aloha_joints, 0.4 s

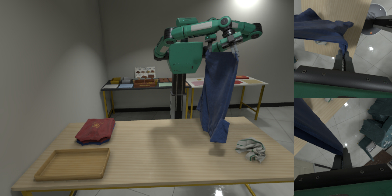R joints 114 -5 -98 52 -84 71 -92, 764 135 696, 50 19 -85, 38 83 41, 3. L joints 122 40 -81 125 121 -99 0, 381 132 696, 11 2 -99, -99 -1 -11, 4. Torso joints 904. Base. Camera 1689 -405 797, -94 1 -35, 2 100 -3
[2.136, 0.701, -1.415, 2.187, 2.115, -1.735, -0.003, 0.04, 1.986, -0.081, -1.716, 0.901, -1.473, 1.232, -1.609, 0.03, 0.904, 0.000, 0.000, 0.000]

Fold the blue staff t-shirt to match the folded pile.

[2.136, 0.702, -1.415, 2.186, 2.116, -1.735, -0.004, 0.05, 1.986, -0.082, -1.716, 0.900, -1.474, 1.232, -1.610, 0.00, 0.904, 0.000, 0.000, 0.000]
